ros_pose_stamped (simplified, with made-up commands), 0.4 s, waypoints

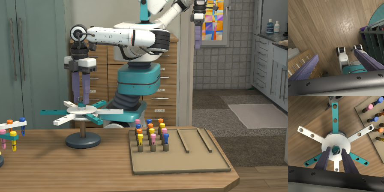R -66 -583 175, 0 0 -100, 90 -45 0, 40. L 320 190 292, 0 0 -100, 0 -100 0, 128. Base. Camera 495 -2138 620, -19 95 -25, 98 20 0
right_pose: {position: {x: -0.0662, y: -0.5833, z: 0.1752}, orientation: {x: -0.850, y: -0.527, z: 0.001, w: 0.000}}
right_gripper: {position: 0.0399}
left_pose: {position: {x: 0.3203, y: 0.1902, z: 0.2919}, orientation: {x: 1.000, y: 0.000, z: 0.000, w: 0.000}}
left_gripper: {position: 0.1280}
base: {forward: 0.0000, left: 0.0000, turn_left: 0.000}

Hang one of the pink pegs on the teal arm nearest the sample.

right_pose: {position: {x: -0.0510, y: -0.5747, z: 0.2504}, orientation: {x: -0.790, y: -0.613, z: 0.001, w: 0.000}}
left_pose: {position: {x: 0.3202, y: 0.1902, z: 0.2918}, orientation: {x: 1.000, y: 0.000, z: 0.000, w: 0.000}}
